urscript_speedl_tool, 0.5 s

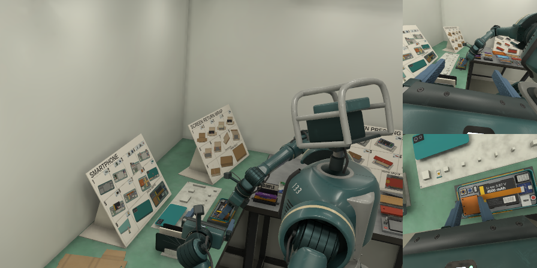R 141 894 1451, -49 86 12, 32 4 95, 36. L 72 682 1076, 27 10 96, 96 10 -28, 110. Base. Camera 936, 2 36 93, 100 -6 0

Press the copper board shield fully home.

speedl(in_tool([0.003, 0.001, -0.007, 0.00, 0.00, 0.00]), a=5) # right
rq_move(136) # right
speedl(in_tool([0.000, 0.000, 0.000, 0.00, 0.00, 0.00]), a=5) # left
rq_move(0) # left
set_base([0.000, 0.000, 0.000])
